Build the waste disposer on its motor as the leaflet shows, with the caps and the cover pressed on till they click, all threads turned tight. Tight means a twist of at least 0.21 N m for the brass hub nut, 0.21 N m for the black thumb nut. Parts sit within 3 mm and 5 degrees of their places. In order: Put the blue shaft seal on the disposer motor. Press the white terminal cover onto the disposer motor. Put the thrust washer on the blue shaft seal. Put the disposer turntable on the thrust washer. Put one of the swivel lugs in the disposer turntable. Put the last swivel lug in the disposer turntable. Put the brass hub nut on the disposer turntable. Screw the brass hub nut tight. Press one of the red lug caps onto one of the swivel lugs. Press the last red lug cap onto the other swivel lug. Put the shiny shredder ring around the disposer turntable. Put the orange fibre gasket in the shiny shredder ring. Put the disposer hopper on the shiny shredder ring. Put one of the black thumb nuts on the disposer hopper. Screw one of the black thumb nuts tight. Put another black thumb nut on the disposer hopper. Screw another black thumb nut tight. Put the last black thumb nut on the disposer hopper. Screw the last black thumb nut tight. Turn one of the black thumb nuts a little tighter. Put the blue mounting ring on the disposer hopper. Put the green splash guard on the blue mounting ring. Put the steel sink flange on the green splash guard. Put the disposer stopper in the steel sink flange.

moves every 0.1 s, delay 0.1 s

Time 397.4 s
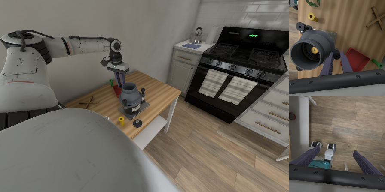C542 R582552237500600500571500429128e609497167 L465598386500600500409500542025e414521331 E545542

L500499500501500501510
hold
hold
hold
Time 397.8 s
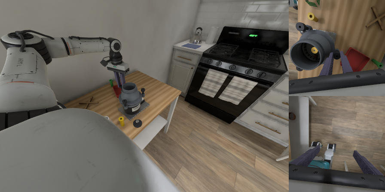C542 R582552237500600500571500429128e609497167 L465598386500600500410500543025e414521331 E545542

hold
hold
hold
hold
L500501500500488500500
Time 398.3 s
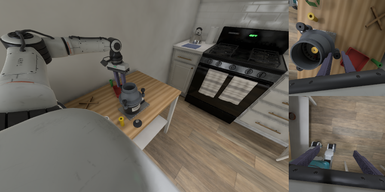C542 R582552237500600500571500429128e609497167 L465598386499600501409499543035e414521331 E545542

L500501500500467499500
L500500500500453499500
L500500500500448499500
L500500500500447500500
